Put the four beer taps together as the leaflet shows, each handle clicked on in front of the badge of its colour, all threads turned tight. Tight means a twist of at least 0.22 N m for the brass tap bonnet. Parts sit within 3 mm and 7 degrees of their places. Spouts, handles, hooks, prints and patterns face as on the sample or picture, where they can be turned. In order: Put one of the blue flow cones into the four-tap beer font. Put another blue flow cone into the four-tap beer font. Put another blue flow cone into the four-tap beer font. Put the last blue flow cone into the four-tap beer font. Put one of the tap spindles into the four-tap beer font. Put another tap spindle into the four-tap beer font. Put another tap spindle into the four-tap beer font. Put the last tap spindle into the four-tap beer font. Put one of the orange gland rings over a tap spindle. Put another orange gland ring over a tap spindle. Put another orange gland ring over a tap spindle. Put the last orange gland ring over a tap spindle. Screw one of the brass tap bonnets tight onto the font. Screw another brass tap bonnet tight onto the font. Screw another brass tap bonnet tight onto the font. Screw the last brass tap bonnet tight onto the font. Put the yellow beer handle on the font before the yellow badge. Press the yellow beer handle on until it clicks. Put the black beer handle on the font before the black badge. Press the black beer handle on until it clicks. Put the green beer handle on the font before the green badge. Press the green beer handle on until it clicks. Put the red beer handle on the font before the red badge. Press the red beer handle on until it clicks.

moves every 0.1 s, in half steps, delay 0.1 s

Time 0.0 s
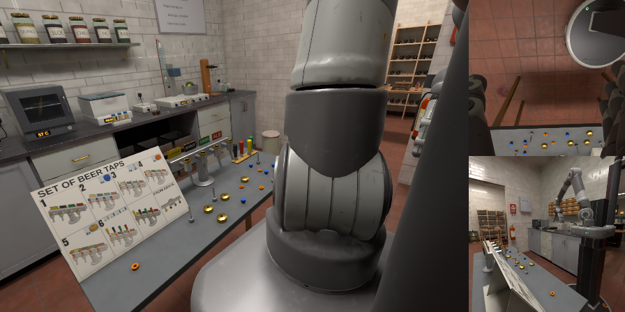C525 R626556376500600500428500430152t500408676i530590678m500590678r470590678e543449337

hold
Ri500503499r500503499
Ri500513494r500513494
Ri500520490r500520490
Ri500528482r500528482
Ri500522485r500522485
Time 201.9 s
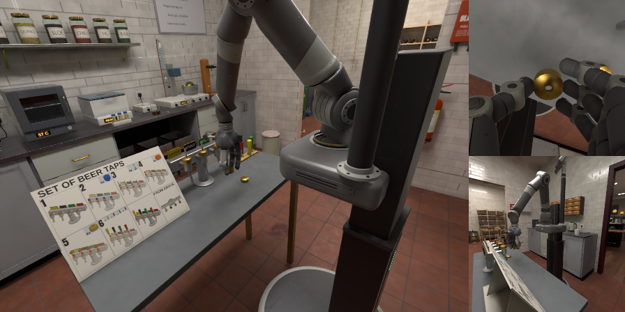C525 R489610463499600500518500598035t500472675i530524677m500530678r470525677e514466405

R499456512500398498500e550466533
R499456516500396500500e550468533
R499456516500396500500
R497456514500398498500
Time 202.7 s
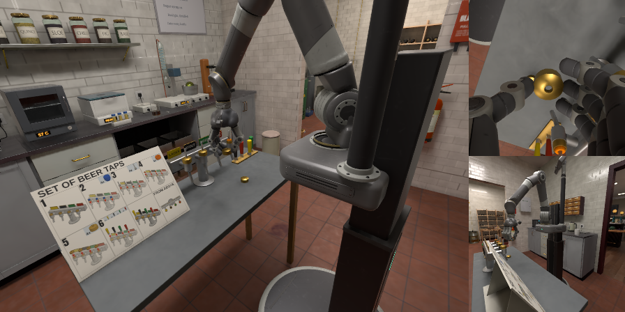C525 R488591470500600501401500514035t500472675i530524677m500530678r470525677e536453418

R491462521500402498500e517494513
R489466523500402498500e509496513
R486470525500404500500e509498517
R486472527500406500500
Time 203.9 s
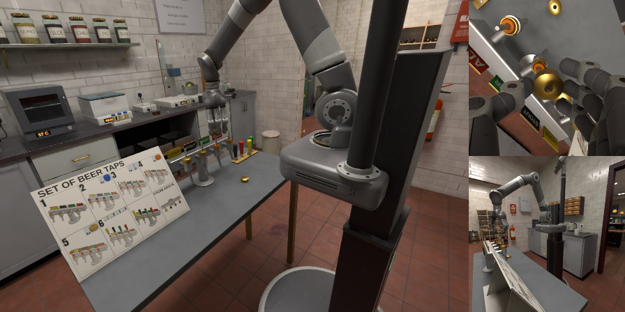C525 R476576492501600500526500403035t500472675i530524677m500530678r470525677e538454433

R495506510
R498502502
hold
hold
R498500502m500491498r500499500
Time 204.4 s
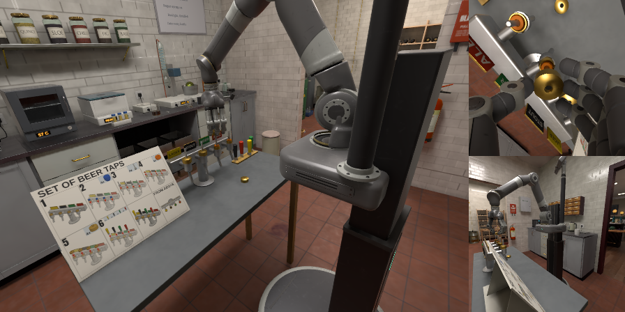C525 R475578494500600500526500403035t500472675i530524677m500530678r470525677e535456436

R498504502
R498518502e488506499
R500530500e484510503
R500530500e488508505
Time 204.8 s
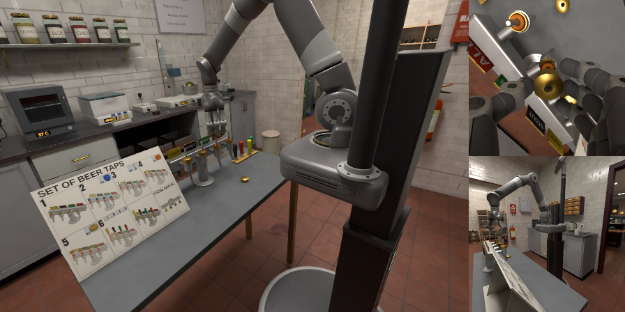C525 R474580494500600500526500403035t500472675i530524677m500530678r470524677e534457436

R500522500e492506506
R500518500e492506504
R500522500
R500532500
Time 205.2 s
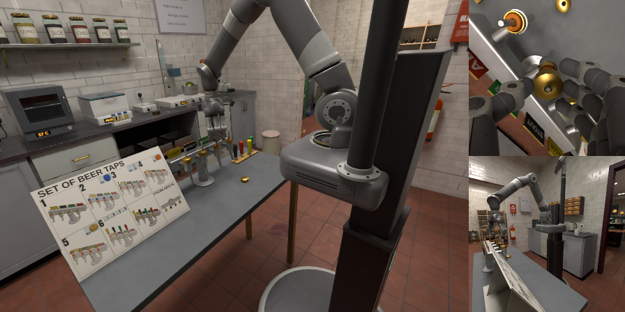C525 R474586494500600500526500403035t500472675i530524677m500530678r470524677e531459437

R500538502e495510524
R502532500
R502520500
R500510498
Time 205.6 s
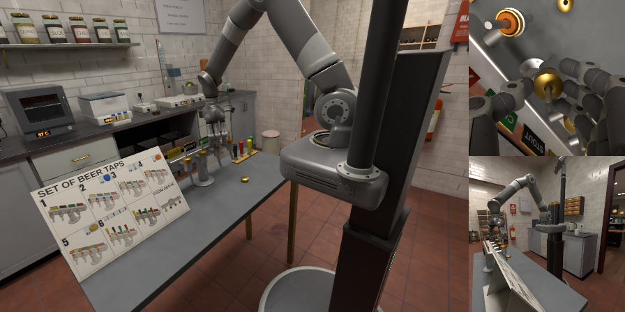C525 R474593494500600500526500403035t500472675i530524677m500530678r470524677e529461441

Rt500505499
hold
hold
R500502500500526500500t500507498i500498500m500490497r500499500
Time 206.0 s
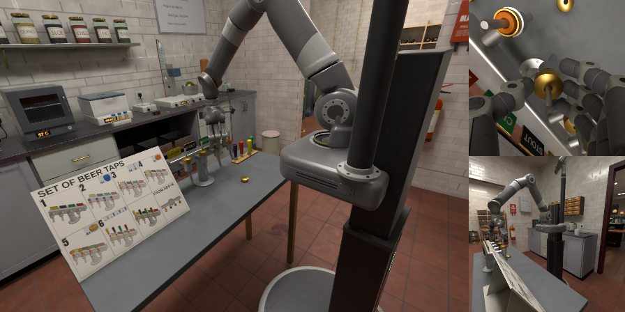C525 R474594494500600500526500403035t500472675i530524677m500530678r470524677e529461442

R502502500500556502500t500508498
R502502500500580500500m500489497r500498500
R502502500500598500500
R502502498500604500500t500508498i500499500e478506473
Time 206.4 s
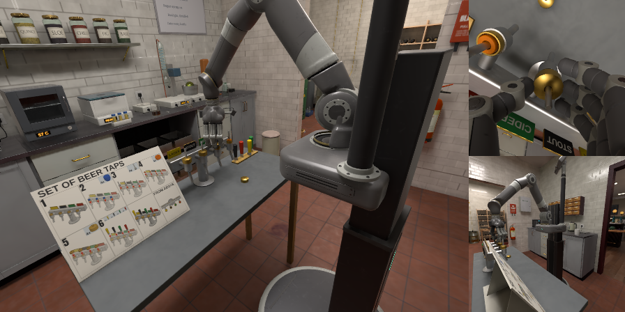C525 R475594494500600500479500402035t500472675i530522677m500530678r470522677e527462439

R502500498500604500500
R502502498500606500500
R502502498500606500500
R502500498500604500500e472510468
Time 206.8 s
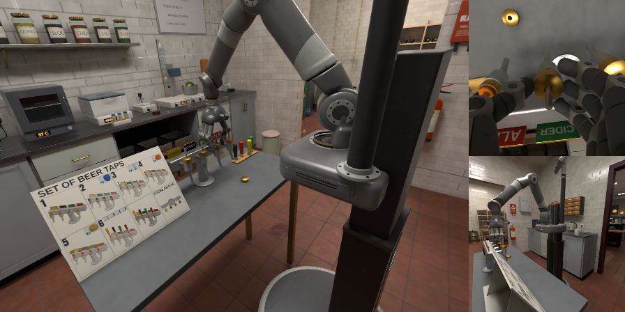C525 R475594494500600500414500449034t500472675i530521677m500530678r470522677e523463434

R500502496500604500500
R500502496500606500500
R500502498500604502500e472516466
R500502498500604502500
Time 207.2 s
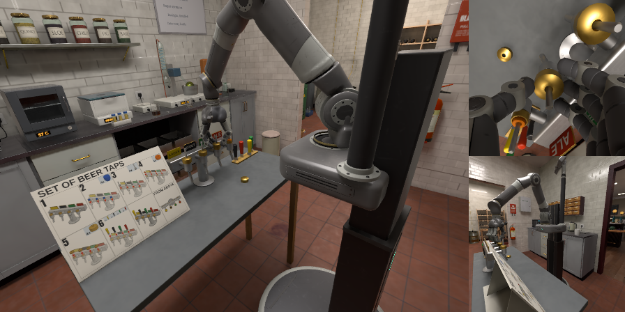C525 R475594494500600500404500527034t500473675i530521677m500530678r470522677e517465427

R498500496500604500500
R498502498500604500500
R498502498500604500500e464530464
R498500498500606500500
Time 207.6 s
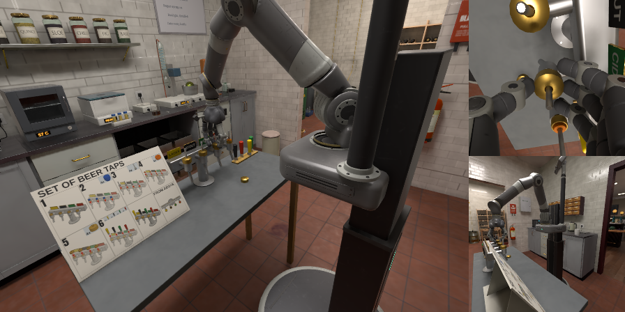C525 R475594493500600501453499588035t500473675i530521677m500531678r470522677e511469419

R498502498500606500500i500499500m500487497r500499500
R498502500500604502500e462540464
R498500500500604502500
R498502500500604500500
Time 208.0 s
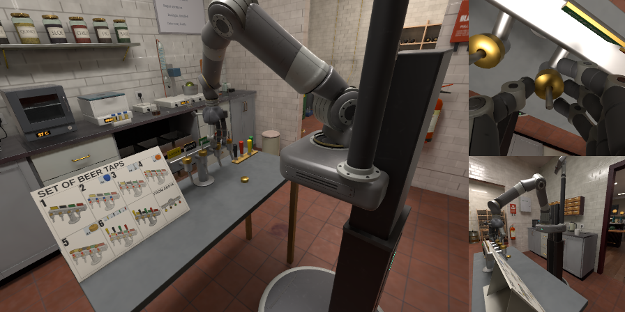C525 R474594493499600501532500595034t500473675i530521677m500531678r470521677e502477411

R500502500498604500500
R500500502500604500500e464556470
R500502502500604500500
R500502500500604500500
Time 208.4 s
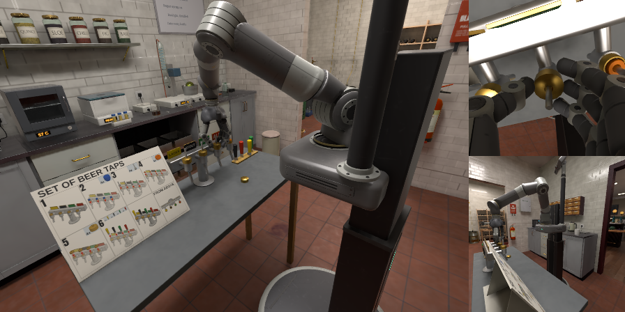C525 R474594493500600501591500542034t500473675i530520677m500530678r470521677e495488404

R500502500500604500500e469562478
R500502502500604500500
R502502500500604502500
R502502500500604502500e475568486
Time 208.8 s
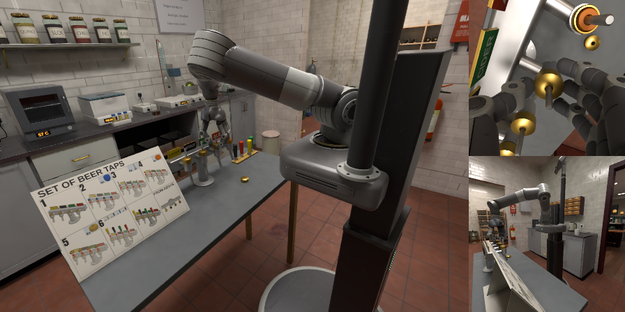C525 R474594494500600501593500464034t500473675i530520677m500530678r470521677e488502398

R502502502498606500500
R502502500498606500500
R502502500500604502500
R502502500500604500500
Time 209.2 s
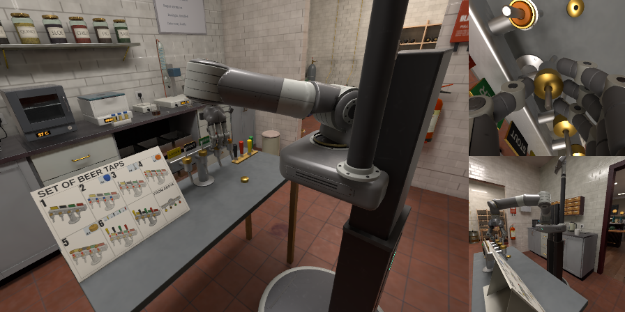C525 R474594494500600500537501407034t500472676i530520677m500530678r470521677e483516396

R502502500498596500500
R502502500500560500500
R502500500500520500500
hold
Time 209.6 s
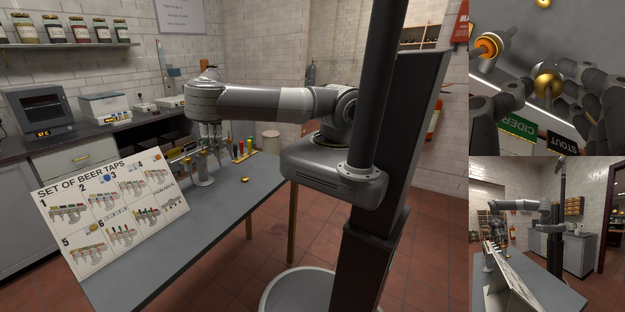C525 R474594494500600501481501402034t500472676i530520677m500529678r470521677e481528395

hold
R500502500500496500500t500507499m500491498
R500502500500494500500t500502499m500497499
R500502500500486500500t500499500i500501500m500501500r500501500
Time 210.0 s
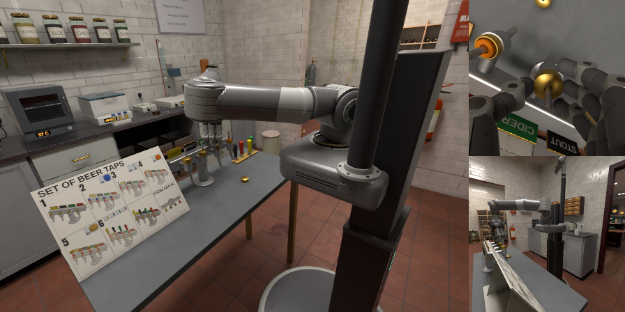C525 R474594494500600501483501401035t500472676i530520677m500530678r470521677e481527395

R500502500500474500500t500498500i500502500m500502500r500503500
R500500500500442500500t500497500i500504500m500503500r500504500
R498500500500408500500t500496500i500505500m500504500r500505500e510448505
R498500500500394500500t500493500i500510501m500507500r500510501
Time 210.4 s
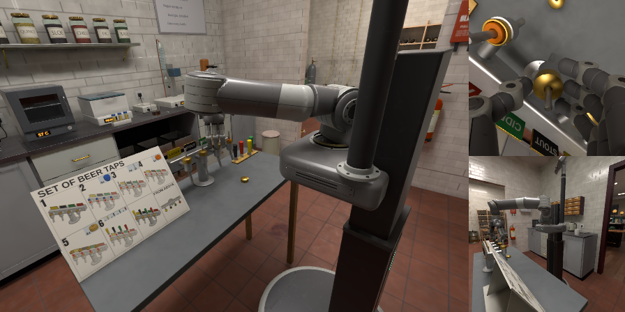C525 R474595494500600500517500402040t500469676i530523677m500533678r470524677e482523395

R498498500500392498500i500510501m500503500r500509501
R498498498500392498500t500496500i500508501m500500499r500508501
R500500498500392500500t500499500m500498500
R500500498500392500500m500498500e523440511
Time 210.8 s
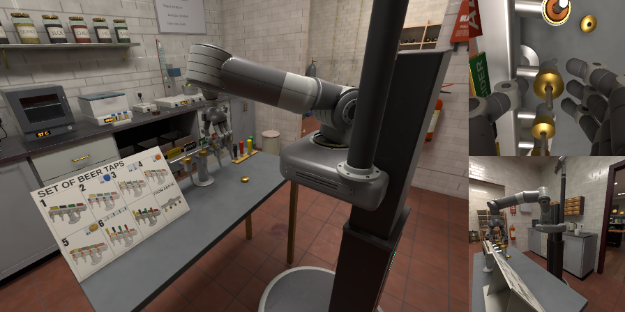C525 R474595494500600500585500447050t500463676i530533678m500536678r470533678e485508397

R500498498500394500500
R500498498500394500500
R500498498502392500500
R502500498502392500500e531444522
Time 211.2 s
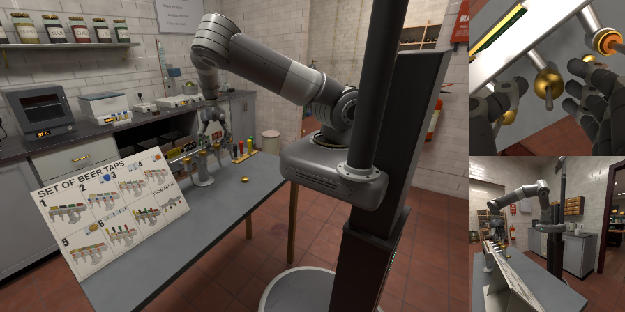C525 R474595494500600500596500527048t500463676i530534678m500535678r470534678e491494402

R502500496500394500500
R502498498500394500500
R502498500500392500500
R502498500500392500500i500501500e534460534
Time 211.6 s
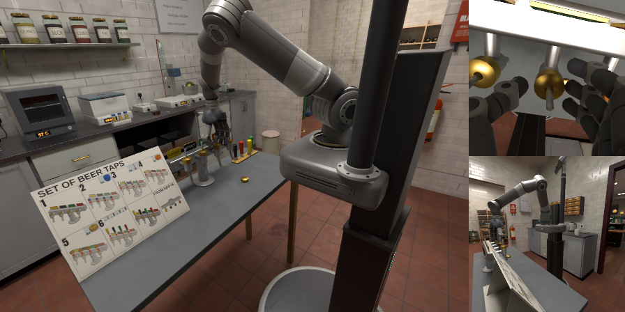C525 R474594493500600500544500590048t500463676i530534678m500535678r470534678e499481408

R502500500500392498500
R502500500500392498500
R502498500500394500500
R504498500500394500500e534472536
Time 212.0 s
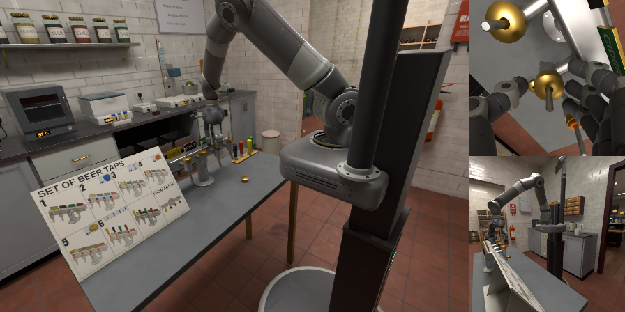C525 R474594493500600500462500593048t500463676i530534678m500535678r470534678e507472416

R502500500500394500500
R502500502500392500500
R502500504500392500500e528484534
R502500502500394500500
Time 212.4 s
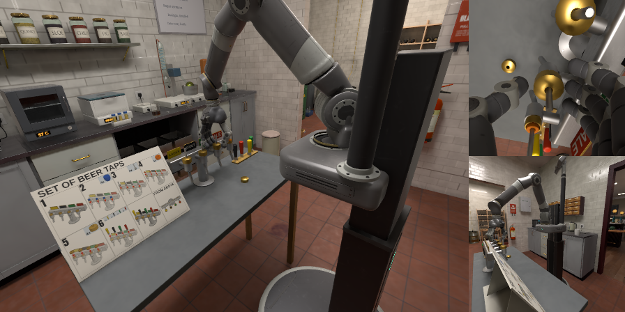C525 R475594493499600501406499534048t500463676i530534678m500535678r470534678e515466425

R500500500500394498500
R500498502500392498500
R500500504500392500500
R498500504500394500500e520494527
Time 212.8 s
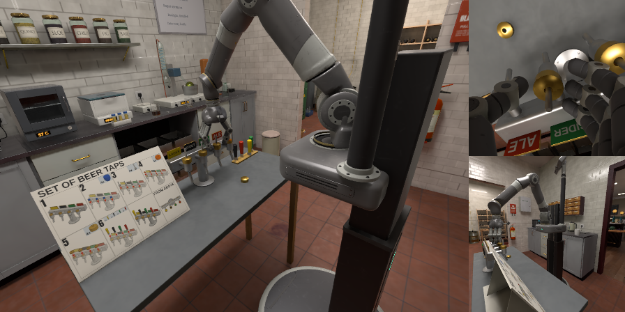C525 R475594494500600500412500453048t500463676i530534678m500535678r470534678e521463432

R498500502500392500500
R498500500500392500500
R500500502500394500500e519496523
R500500500500394500500
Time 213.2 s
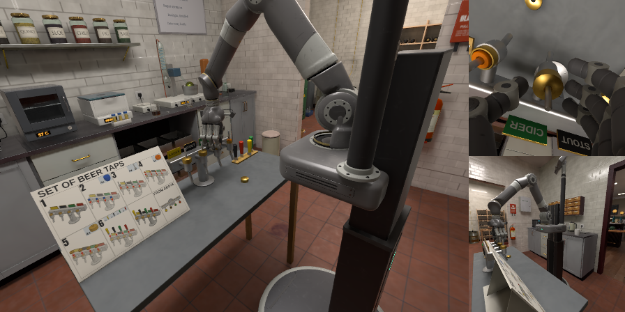C525 R475594494500600500475500403048t500463676i530534678m500535678r470534678e526462438

R496500498500400500500
R498500500500438500500
hold
R500500500500498500500
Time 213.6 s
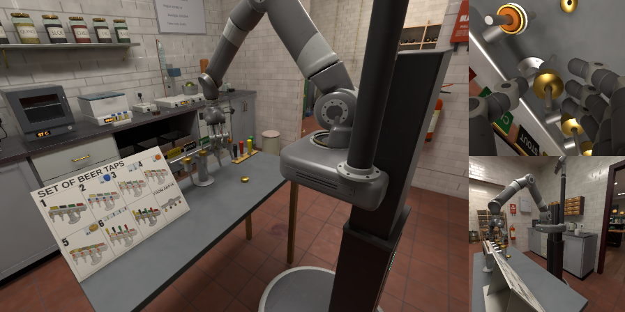C525 R474594494500600500533500406048t500463676i530534678m500535678r470534678e530461443

hold
Rt500504500i500497500m500495500r500496500
Rt500511500i500489500m500489500r500489500
Rt500503499i500499500m500498499r500499500
Rt500506498i500498500m500498499r500498499
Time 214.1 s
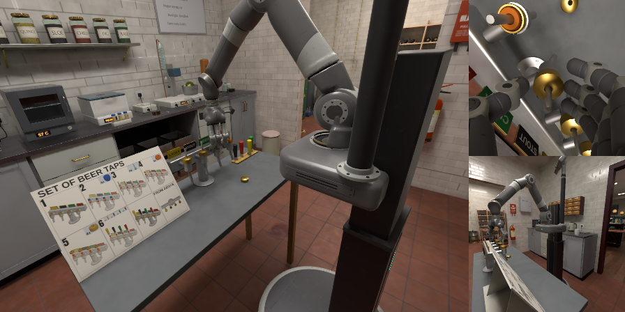C525 R474594494500600500533500406042t500466676i530531678m500531678r470531678e530461443

Rt500507497i500499499m500496498r500499499
Rt500508498
R500500500500504500500t500509498i500495499m500493499r500495499
R502498500500528500500m500492498
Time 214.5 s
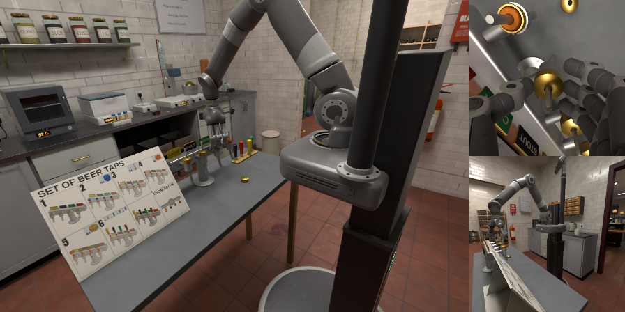C525 R474595494500600500533500406036t500472674i530528677m500531678r470528677e530462443

R502498500500556500500i500496500r500496500
R502500498500580500500t500508498m500490498r500497500e481502477
R504500498500598500500i500498500
R502500498500604500500i500498500r500498500
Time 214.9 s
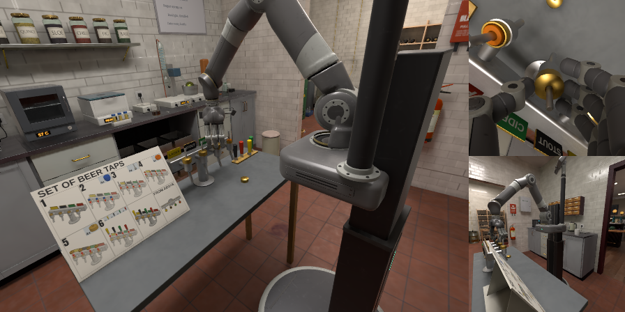C525 R474594494500600500494500400035t500473674i530524677m500531678r470524677e527462440

R502500496500604500500m500489498
R502500496500606500500t500509498e476506470
R502500496500606500500r500499500
R502500496500606500500i500499500
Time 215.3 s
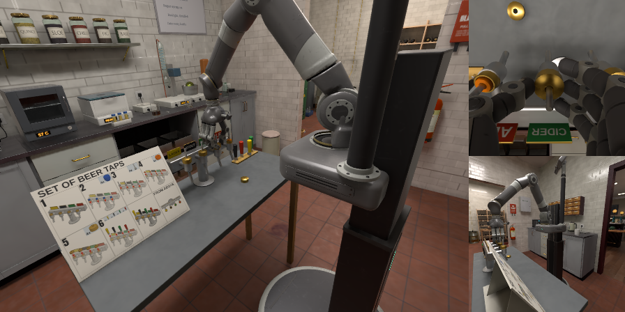C525 R475595494500600501424500436034t500473675i530523677m500531678r470522677e523463434

R500500496500606500500e474512468
R500500496500606502500t500509498i500499500m500487498r500499500
R498500496500606502500e470516466
R498502496498604500500
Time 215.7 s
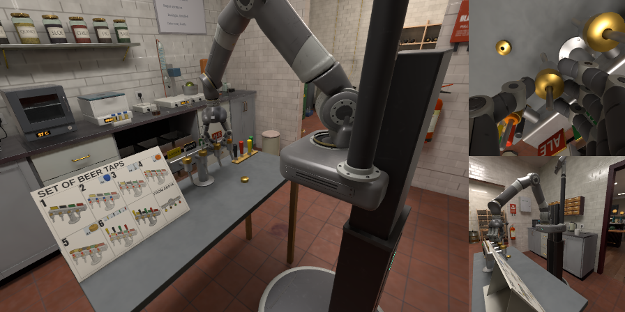C525 R475594494500600501401500512034t500473675i530522677m500531679r470521677e518465428

R498502496500604500500t500510498i500498500m500486497r500499500
R498502498500606500500
R498502498500606500500e462530462
R496502500500606500500
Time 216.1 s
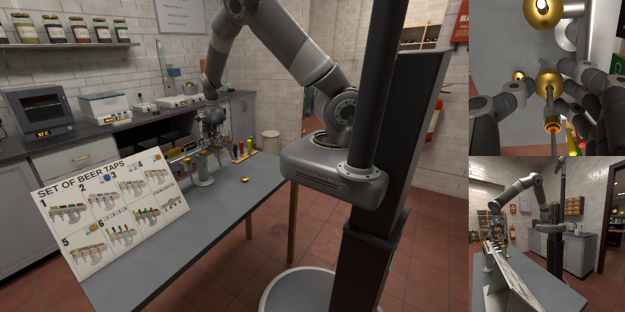C525 R475594493500600500441500581034t500474676i530520677m500531679r470520677e511469420

R496502500500606500500
R498502500500606500500t500508497i500501500m500488497e462540464
R498502502500606500500t500507498
R498502502500604500500t500506498i500502500r500501500
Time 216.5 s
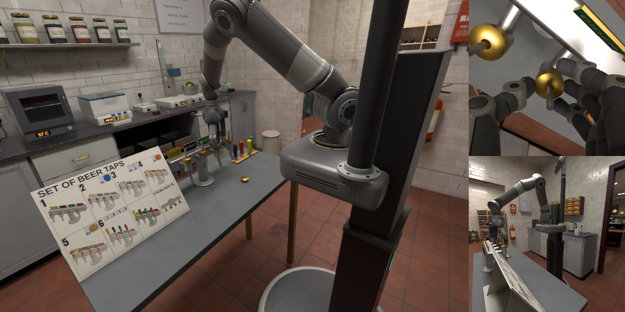C525 R474594493500600500519500598034t500474676i530520677m500531680r470520677e503477411

R500502502500604500500m500487496e462554466
R500502502500606500500t500507498
R500502502500606500500t500509497i500499500m500486496r500499500
R500502502500606500500t500510497
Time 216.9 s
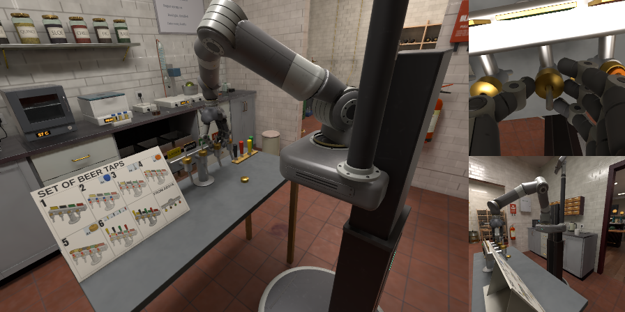C525 R474594493500600500585500553034t500473676i530522677m500531679r470521677e494488404

R502502502500606500500i500498500r500498500
R502502502500606500500e471566478
R502502502500606500500
R504502502500606500500
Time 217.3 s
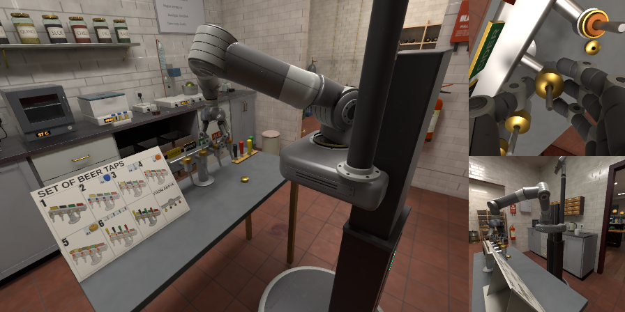C525 R474595494500600500597500474034t500474676i530520677m500531679r470519677e488501399

R504502500500606500500
R504502500500604500500
R504502500498606500500e482568495
R504502498498606500500
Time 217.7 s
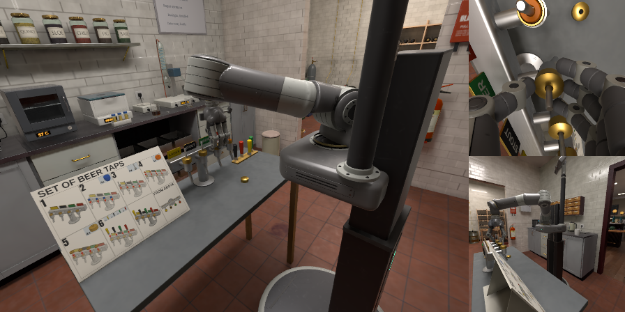C525 R474595494500600501547501412034t500473676i530520677m500531679r470519677e483516396

R504502498500598500500
R502502498500560500500
hold
R502502498498502502500
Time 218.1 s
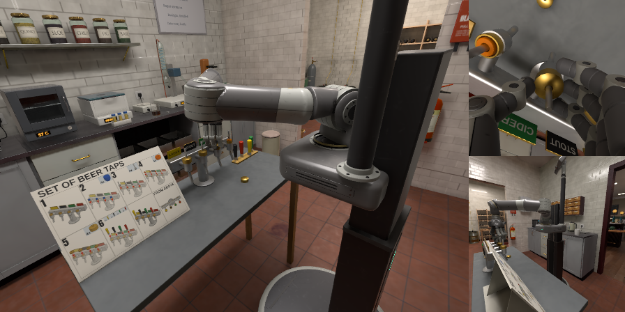C525 R474595494500600501482501402034t500473676i530520677m500530679r470519677e481528395

hold
hold
R500500500500500500500
hold
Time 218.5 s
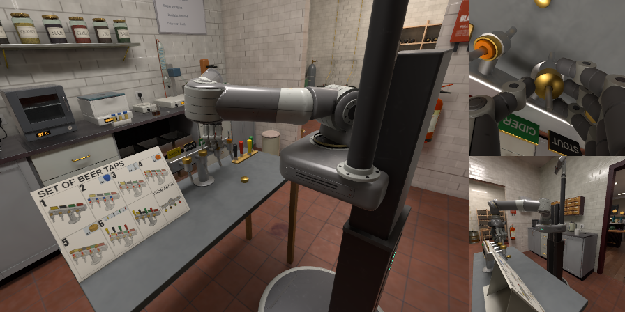C525 R474595494499600501480501402034t500473676i530520677m500531679r470519677e481528395

hold
hold
R500500500500500500500
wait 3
Rt500509497i500501500m500488497r500501500
R500500498500496500500t500504499m500494499
R500502498498492500500t500499500i500501500m500501500r500501500
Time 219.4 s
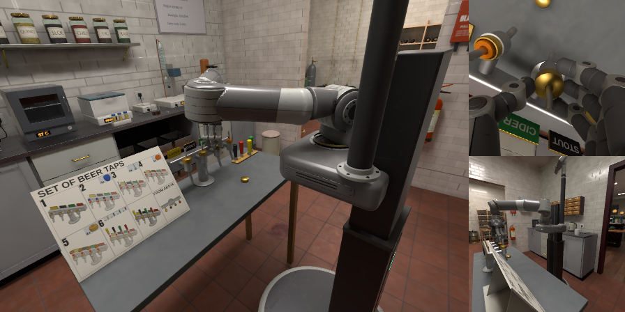C525 R474595495499600501480501402034t500473676i530520677m500531679r470519677e481528395

R500502498498486500500t500498500i500501500m500502500r500501500
R500502500500474500500t500498500i500503500m500503500r500503500
R500500500500440498500t500497500i500504500m500504500r500504500
R498500500500408498500t500492500i500511501m500507500r500512501
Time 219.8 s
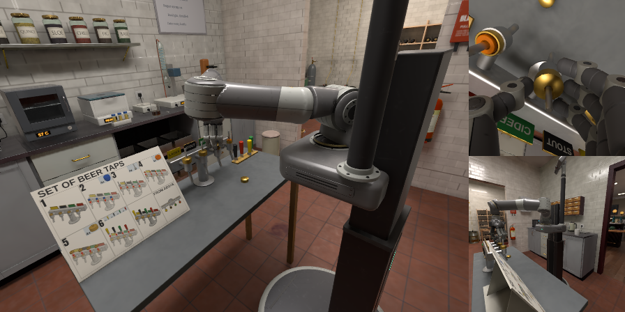C525 R474595494499600500493500400039t500471676i530521677m500533679r470520677e481526395

R498500500500394500500t500491500i500511501m500504499r500512501
R500498498500392500500t500494500i500509501m500500499
R500498498500392500500m500497499e520436507
R500498498500394500500t500500499
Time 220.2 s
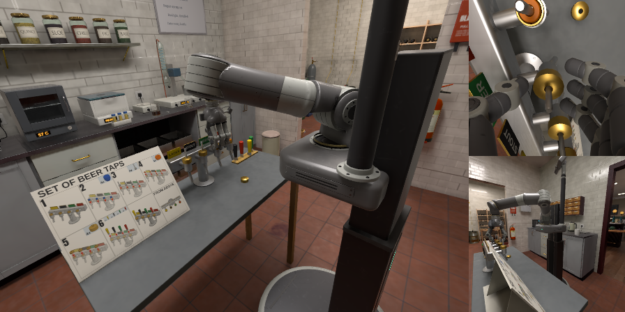C525 R474595494500600500564500423051t500463676i530532678m500537679r470532678e484511397

R500500498500394500500t500501500r500502501
R498500498502392500500i500501500
R500498498502392500500r500501500e527444518
R500498498500392500500
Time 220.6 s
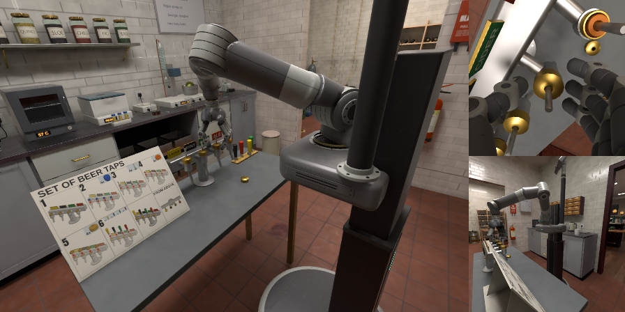C525 R474595494500600500600500496049t500463676i530534678m500535678r470534678e490497400

R502500498500392498500
R502498498500394500500
R502498498500394500500
R502500498500392500500e534456530
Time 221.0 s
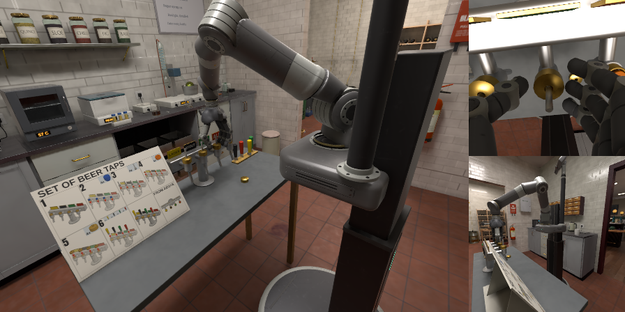C525 R474595493500600500570500572048t500463676i530534678m500535678r470534678e497484407

R502500500500392500500
R502500500500394500500
R504498500500394500500
R504498500500392500500e534468534
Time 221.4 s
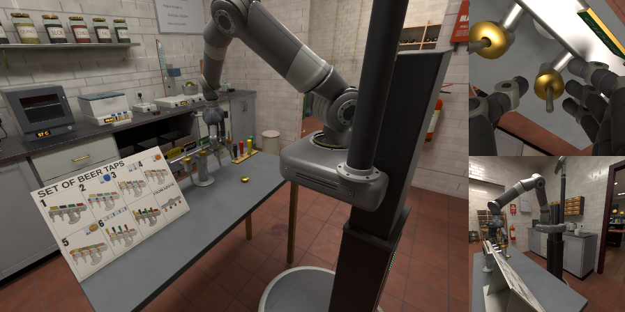C525 R474595493500600500494500600048t500463676i530534678m500535678r470534678e505474415

R502498502500392500500
R502500502500392500500
R502500502500394500500
R502500502500394500500e526484530
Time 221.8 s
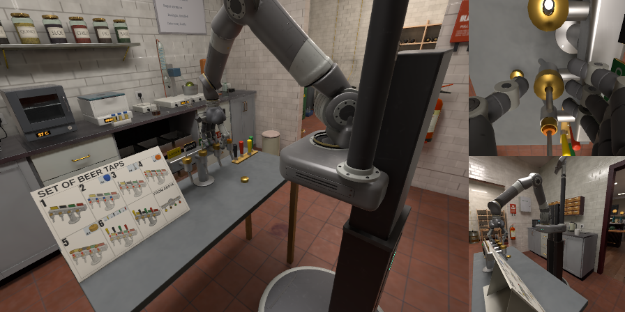C525 R475595493500600500421500562048t500463676i530534678m500535678r470534678e513468423

R500500502500392500500
R500500502500392498500
R500498504500394500500
R500500502500394500500
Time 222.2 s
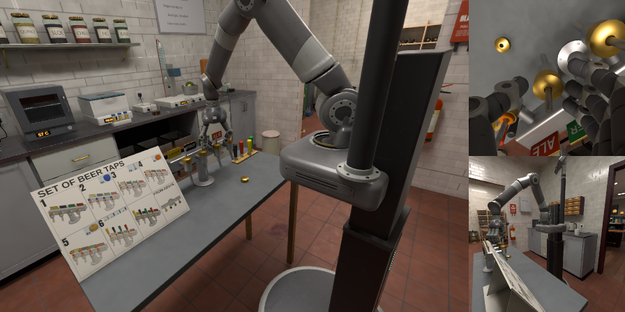C525 R475595494500600500401500483048t500463676i530534678m500535678r470534678e519464430

R500500502500392500500e521492525
R498502502500392500500
R498502502500392500500
R500502500500392500500
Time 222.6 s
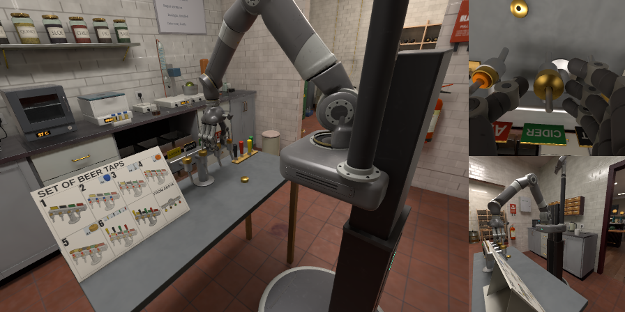C525 R475595494500600500446500416048t500463676i530534678m500535678r470534678e524463437

R498502500500394500500e517498523
R498502500500402500500
R498502500500440500500
R500500500500480500500
